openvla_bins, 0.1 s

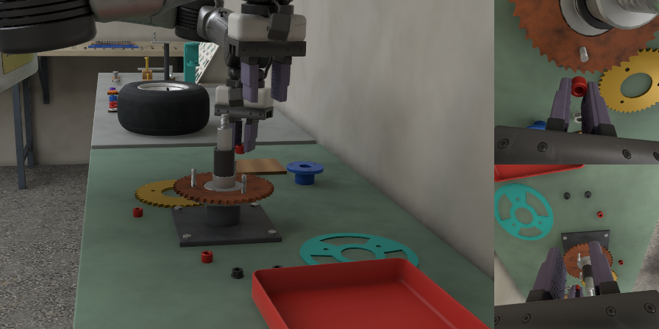R 24 -100 914, -3 96 27, -95 6 -29, 30. L -8 -38 1216, -5 98 20, -94 -11 31, 16. Base. Camera 418, 3 -96 -27

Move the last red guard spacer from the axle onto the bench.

128 128 128 128 128 128 82 133 136 145 128 128 128 24 128 128 128
